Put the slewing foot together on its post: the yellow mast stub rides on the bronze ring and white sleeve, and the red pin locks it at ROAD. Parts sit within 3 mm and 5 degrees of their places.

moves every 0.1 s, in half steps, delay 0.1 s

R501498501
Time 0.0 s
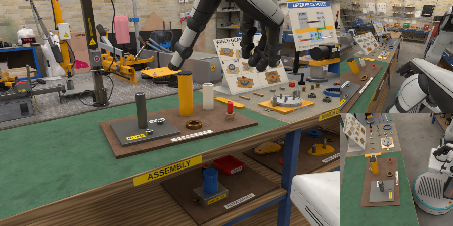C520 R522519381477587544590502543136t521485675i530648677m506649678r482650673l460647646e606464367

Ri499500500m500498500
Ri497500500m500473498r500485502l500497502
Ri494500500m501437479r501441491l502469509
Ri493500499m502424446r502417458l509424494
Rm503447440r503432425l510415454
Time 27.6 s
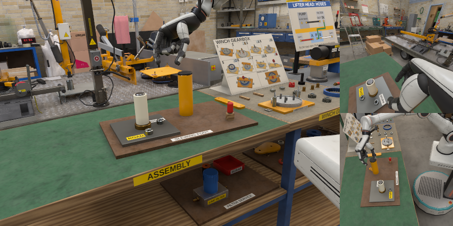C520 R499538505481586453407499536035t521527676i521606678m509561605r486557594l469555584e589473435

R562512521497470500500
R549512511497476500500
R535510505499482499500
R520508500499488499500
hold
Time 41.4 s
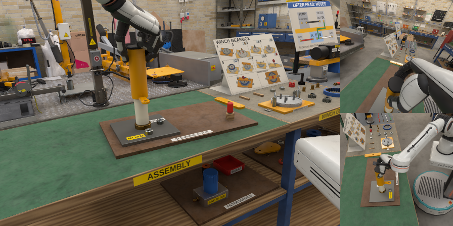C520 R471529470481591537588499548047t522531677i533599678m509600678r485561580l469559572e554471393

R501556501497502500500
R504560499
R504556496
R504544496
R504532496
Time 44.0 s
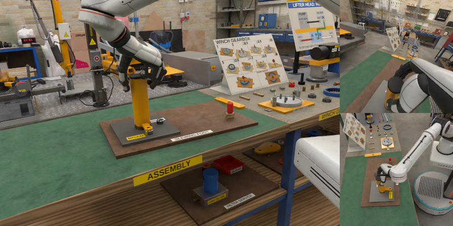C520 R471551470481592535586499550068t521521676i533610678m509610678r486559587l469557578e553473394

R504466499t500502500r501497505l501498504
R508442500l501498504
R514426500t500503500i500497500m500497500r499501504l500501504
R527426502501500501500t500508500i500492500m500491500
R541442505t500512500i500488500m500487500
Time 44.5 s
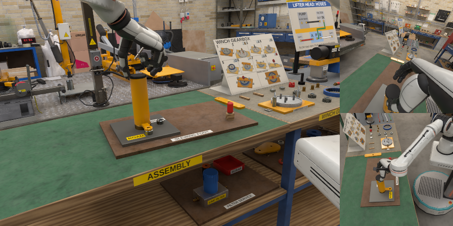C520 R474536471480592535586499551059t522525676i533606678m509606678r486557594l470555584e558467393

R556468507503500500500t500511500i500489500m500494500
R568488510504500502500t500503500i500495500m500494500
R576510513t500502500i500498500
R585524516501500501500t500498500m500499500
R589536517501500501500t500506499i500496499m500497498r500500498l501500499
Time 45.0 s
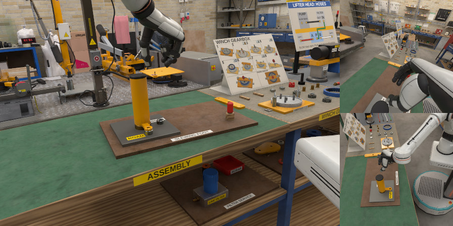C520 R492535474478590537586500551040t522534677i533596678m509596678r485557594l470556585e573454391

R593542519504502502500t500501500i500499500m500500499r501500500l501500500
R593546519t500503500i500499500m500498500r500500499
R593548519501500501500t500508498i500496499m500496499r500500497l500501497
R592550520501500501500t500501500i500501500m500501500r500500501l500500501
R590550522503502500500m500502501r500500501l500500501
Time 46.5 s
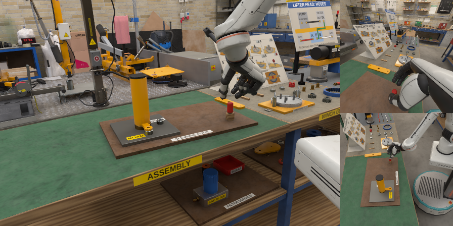C520 R550568487474587542586501552036t522538676i533595678m509596678r486557594l470556584e597443391

R503498500499500499500
hold
hold
hold
hold
R501512499
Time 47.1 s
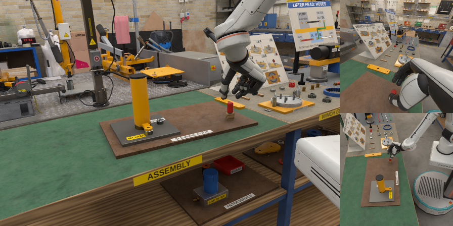C520 R551568487474587542586500552036t522538676i533595678m509596678r486557594l470556584e597443391

R501528499
R501542499
R504544499t500502500i500498500m500497499
R504536499t500507500i500493500m500491499
R501522499t500511500i500489500m500488500
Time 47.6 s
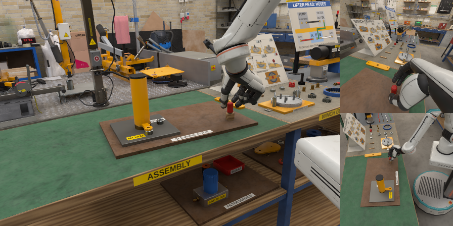C520 R551578487474587542586500552030t522540676i533593678m509592677r486557594l470556584e592446396

R501508499t500501500i500499500m499500500
Rt500510498i499496499m500496499r500500498l501500498
Rt500502500i500496500m500497500r500500501l501500500
Ri501496501m500496501r500500501l500500501
Rt500502499i500499499m500500499r500500501l500500501
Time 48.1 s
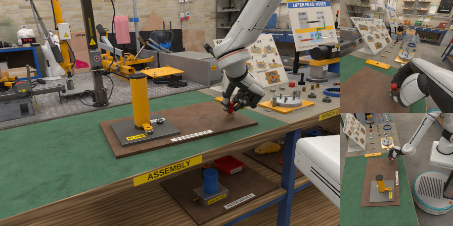C520 R550580487474587542586500552016t521547676i534586678m509584678r486557594l470556584e591447396

R501500499t501514495i499496497m500496497r500500496l500500497
R501496499t502522492i498492496m500491495
R503482500t503522492i498489496m499490495r500500496l501501496
R501464499t503522492i498488496m499488495r500500496l501501496
R500454497t503521493r500500496
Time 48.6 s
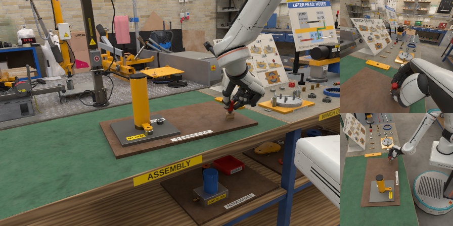C520 R550576487474587542586500552012t522552674i533586677m508585677r486557589l470557580e593445395

R492452494r500501496l501501497
R466462485500498500500r500501496l500501497
R441472476499496499500
R419482467500494497500r500501496l500501497
R406490460500494497500
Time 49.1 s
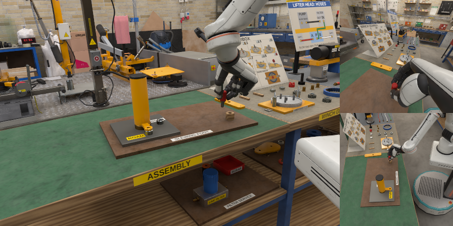C520 R538567482474587541584500554012t522552675i533586677m509584677r486558583l470558575e592444390

R399496455499494499500r499501497l500501497
R400498457497492500500
R400500457497492500500r499502498l500501499
R399502455499492499500
R402504455499492499500
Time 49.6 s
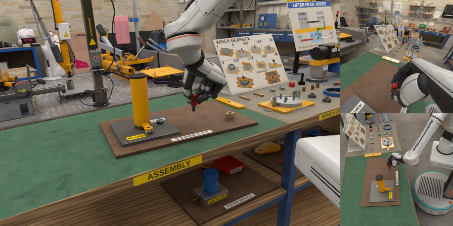C520 R511566470475589539581498558012t522552675i533586677m509584677r486560579l469560572e578450389

R399502455499492499500
R405500456497490500500
R405502456497490500500
R422502462500492500500
R433502467500492500500
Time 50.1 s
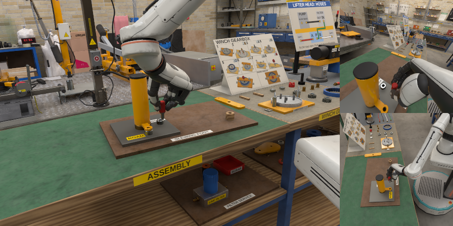C520 R485567458475590536577496563012t522552675i533586677m509584677r485560579l469560572e564460387

R455502476499494501500
R472504485499496501500
R489502494
hold
hold
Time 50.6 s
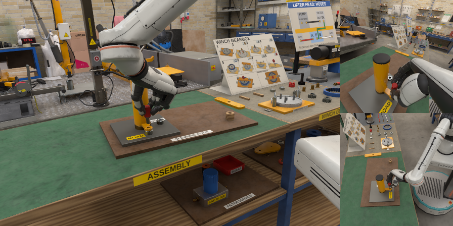C520 R477568454474590535576496565012t522552675i533586677m509584677r485560579l469560572e560463385

hold
hold
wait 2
R501498501
hold
hold
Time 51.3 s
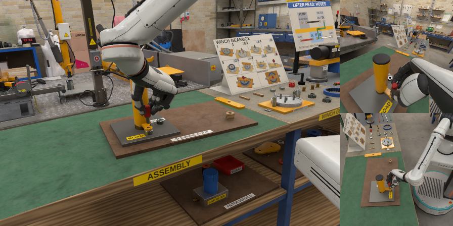C520 R477568454473590535575497566012t522552675i533586677m509584677r485560579l469560572e560463386

R501498499
Ri498487496m500490496r500501500
R501500499
R503504500
R503508500
R503510500
R501510499
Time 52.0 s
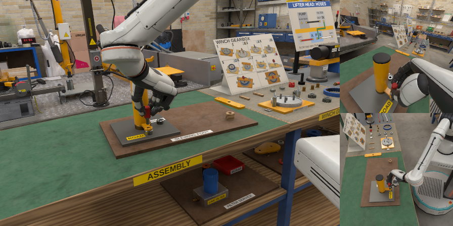C520 R477570454473590535575497566012t522552675i534586677m509584677r486561580l469560572e559464386

R501510499
R501508499
R503508500
R503508500
R503508500
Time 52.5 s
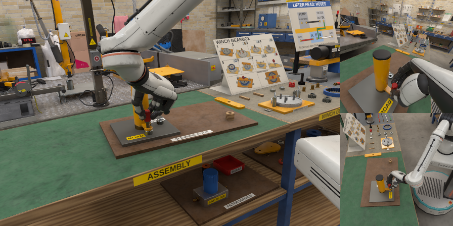C520 R477573454474590535575497566012t522552675i534586677m509584677r486561580l469560572e558465386

R503508500
R504508499
R504508499
R503508500
R503510500
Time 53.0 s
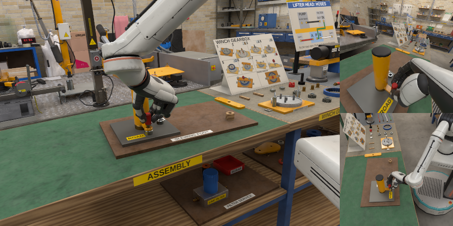C520 R477576454473590535575497566012t522552675i534586677m509584677r486561580l469560572e557466386

R503510500
R503506500
hold
hold
hold
Rt501511497i499493498m500495498
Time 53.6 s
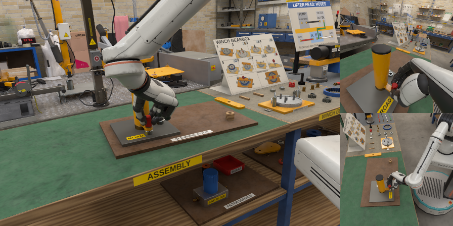C520 R477577454473590535575497566012t522552675i534586677m509584677r486561580l469560572e557466386

R501500499t499500500i500499500m500499500
Rt500499500i500501500m500501500
R503500500t500499500i500502500m500502500
Rt500499500i500502500m500503500
Rt500498500i500503500m500503500
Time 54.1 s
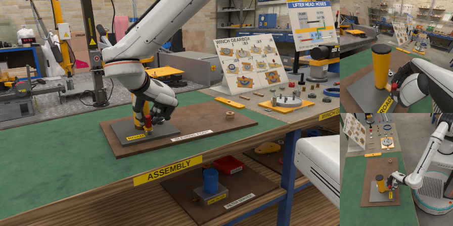C520 R477577454473590535575497566017t522549675i534588678m509586677r486561580l469560572e557466386

Rt500496500i500503500m500504500
Ri500501500
Rt500497500i500501500m500503500r500498503l500499502
R501496499t500495501i500502500m500503500r500499505l501497507
R501484499t500489501i500508500m500509500r500496507l500498505
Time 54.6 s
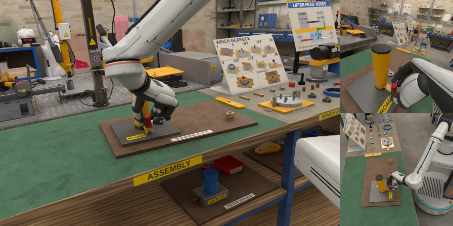C520 R477577454473590535575497566025t521545675i534591678m509591677r486559581l469559574e557466386

R504468499t500485501i500513500m500513500r500498508l501498507
R517448492t500482500i500517500m500516500r500499506l500500504
R533436485t500486500i500513500m500513500r500501505
R554434476r500500503l501500502
R574440468r500500503
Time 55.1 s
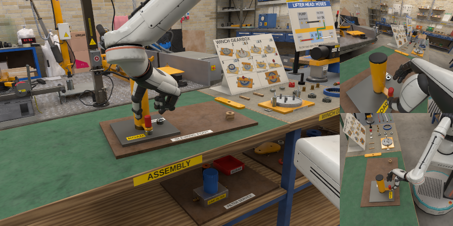C520 R481567453473590535575497566064t521524676i534610678m509609677r486557591l469557582e563460385

R583448465
R583454465l500499501
R571462468l500499501
R559468474
R541478483l501500501
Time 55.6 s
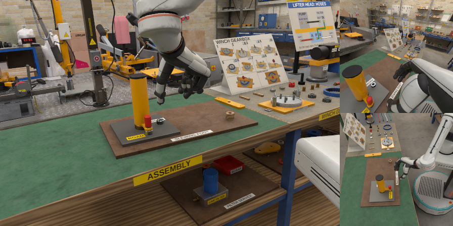C520 R503553443472589535575498566070t521521676i534612678m509612677r486557594l469556584e587444378

R526486489
R511494495
R504498499
hold
hold
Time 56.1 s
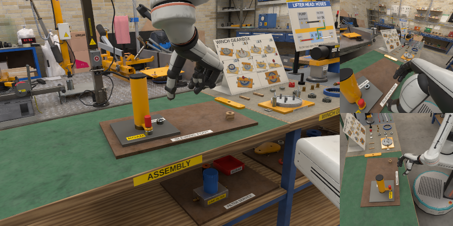C520 R507550441473590535575497566070t521521676i534612678m509612677r486557594l470556585e590443377

hold
hold
hold
hold
hold
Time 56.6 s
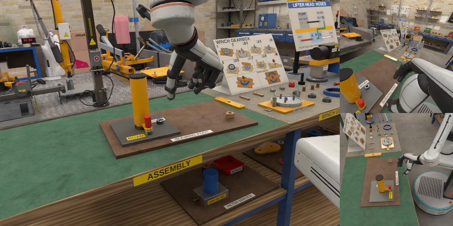C520 R507550441473590535575497566070t521521676i534612678m509612677r486557594l470556585e590443377

hold
hold
hold
hold
hold
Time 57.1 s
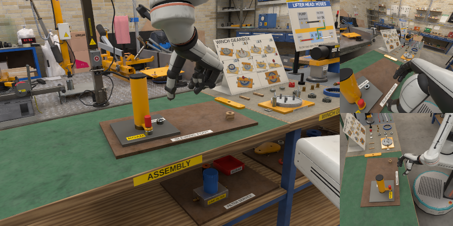C520 R507550441473590535575497566070t521521676i534612678m509612677r486557594l470556585e590443377

done
